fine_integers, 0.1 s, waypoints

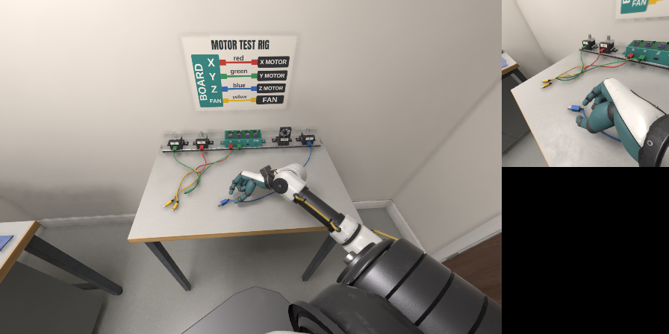R 450 -249 43, 6 72 -69, 100 -8 0, 14, tips 15 27 125, 15 67 125, 7 44 74, -10 40 66, -21 39 60. Base. Head -34 45. Camera 74 -51 631, 56 -40 -72, -56 -83 2
44998,-24938,4317,-18308,-16820,-7796,1378,1496,2661,12465,1503,6698,12522,667,4381,7374,-1023,4026,6598,-2114,3941,5960,0,0,0,-5980,7767

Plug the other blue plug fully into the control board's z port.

46441,-22745,3130,-17529,-17418,-7467,1321,1497,2702,12477,1493,6704,12519,657,4361,7381,-1031,4052,6598,-2083,3943,5978,-40,-60,-3,-6018,7767
